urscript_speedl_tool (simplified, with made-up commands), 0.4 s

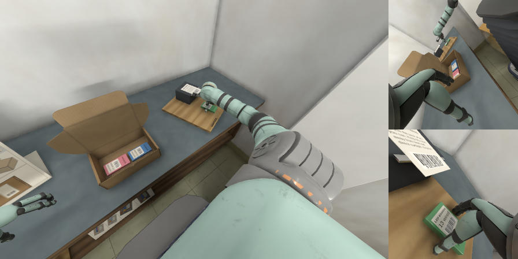R 133 559 631, 0 100 0, 49 0 87, 78, tips 13 -6 105, 18 85 105, 3 85 106. L -391 428 25, -9 99 11, -54 4 -84, 78, tips 13 6 105, 17 -84 106, 4 -85 105. Base. Camera 591, 5 79 62, 100 -6 0

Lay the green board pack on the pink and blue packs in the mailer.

right: speedl(in_tool([0.001, -0.001, 0.000, 0.00, 0.00, 0.00]), a=5)
right: rq_move(57)
right: set_thumb([-0.001, 0.023, 0.000])
right: set_index([0.000, -0.026, 0.000])
right: set_middle([0.000, -0.024, 0.000])
left: speedl(in_tool([0.000, 0.000, 0.000, 0.00, 0.00, 0.00]), a=5)
left: rq_move(7)
left: set_thumb([0.000, 0.000, 0.000])
left: set_index([0.000, 0.000, 0.000])
left: set_middle([0.000, 0.000, 0.000])
set_base([0.000, 0.000, 0.000])
